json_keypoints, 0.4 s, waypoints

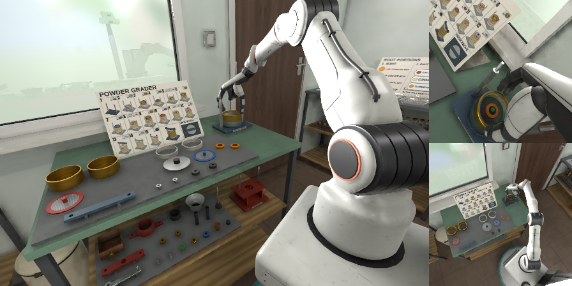R 698 -394 106, 0 0 -100, 98 19 0, 91, tips 21 9 177, 34 121 178, 9 122 178, -14 61 80, -31 60 72. Base. Camera 56 403 392, 63 -64 -43, -73 -68 -6
{"arm": {"points": [698.5, -393.8, 225.7, 643.9, -404.0, 105.8, 752.6, -383.1, 105.6], "thumb": [21.3, 9.5, 176.7], "index": [33.7, 121.1, 178.4], "middle": [8.9, 121.9, 178.2], "ring": [-14.2, 60.6, 79.5], "little": [-31.2, 59.6, 72.2]}, "base": [0.0, 0.0, 0.000]}

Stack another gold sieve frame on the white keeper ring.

{"arm": {"points": [698.5, -394.1, 225.7, 640.7, -404.9, 105.8, 755.7, -382.7, 105.6], "thumb": [21.4, 7.3, 176.7], "index": [33.7, 125.1, 178.4], "middle": [8.8, 126.1, 178.2], "ring": [-14.1, 57.5, 90.5], "little": [-30.1, 56.2, 80.0]}, "base": [0.1, 0.2, 0.000]}
